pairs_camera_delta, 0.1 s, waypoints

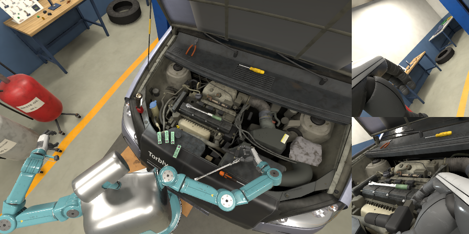R 385 220 1012, -74 4 67, 34 -83 43, 36, tips 16 11 124, 15 80 125, 6 45 63. L -727 131 995, -8 -1 100, 28 96 3, 46, tips 15 -16 124, 21 -77 125, 4 -77 125. Base. Camera 2006, -7 -48 -88

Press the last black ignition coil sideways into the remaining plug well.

R: position x=+1 y=+1 z=+0 rotation rx=+0.3 ry=-0.1 rz=-0.7 grip=-15 thumb thumb_x=+4 thumb_y=+35 thumb_z=-8 index index_x=+4 index_y=-33 index_z=-8 middle middle_x=+0 middle_y=+0 middle_z=+0 | L: position x=+1 y=+0 z=-2 rotation rx=+0.1 ry=+0.0 rz=+0.0 grip=-1 thumb thumb_x=+0 thumb_y=+0 thumb_z=+0 index index_x=-1 index_y=-1 index_z=+0 middle middle_x=+0 middle_y=+0 middle_z=+0 | base forward=+24 left=+27 turn_left=+3.4
